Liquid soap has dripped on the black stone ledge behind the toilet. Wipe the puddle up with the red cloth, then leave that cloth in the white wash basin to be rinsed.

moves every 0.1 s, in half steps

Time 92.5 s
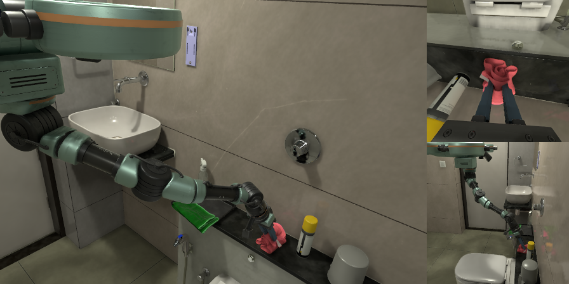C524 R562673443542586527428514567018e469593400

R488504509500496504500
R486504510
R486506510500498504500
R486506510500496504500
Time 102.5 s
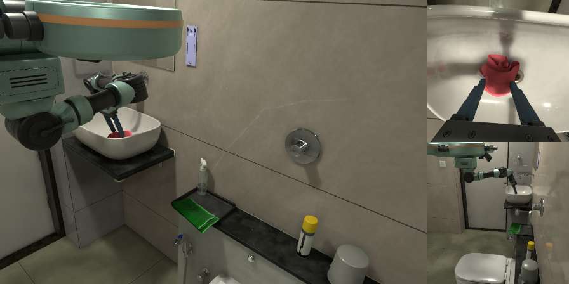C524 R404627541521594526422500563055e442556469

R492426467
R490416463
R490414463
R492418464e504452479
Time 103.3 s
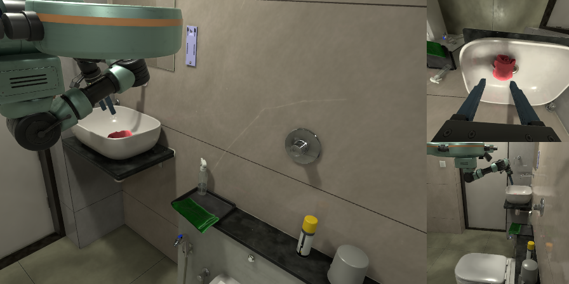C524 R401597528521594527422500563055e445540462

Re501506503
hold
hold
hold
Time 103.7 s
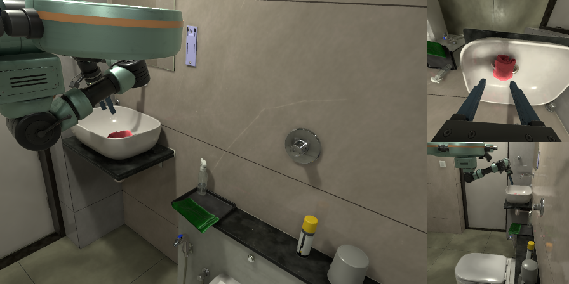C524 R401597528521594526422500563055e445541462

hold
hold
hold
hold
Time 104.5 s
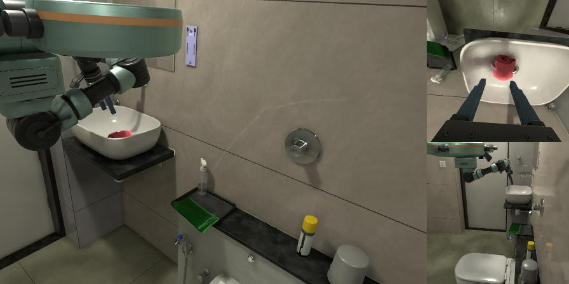C524 R401597528521594526422500563055e445541462

hold
hold
hold
hold
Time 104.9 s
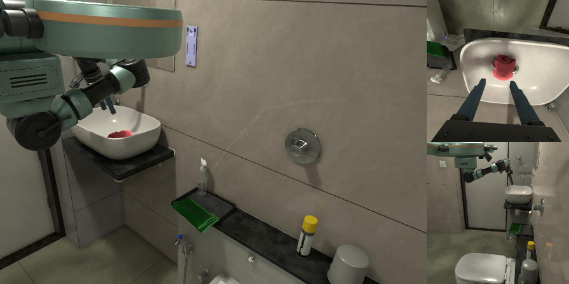C524 R401597528521594526422500563055e445541462

done
